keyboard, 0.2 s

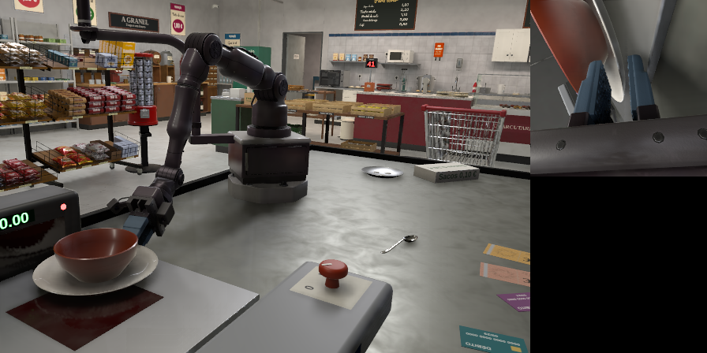R -248 333 781, -23 47 -85, 12 88 45, 20. Camera 360, 1 25 97, 100 -3 0

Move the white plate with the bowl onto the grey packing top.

> a2 f3 s9
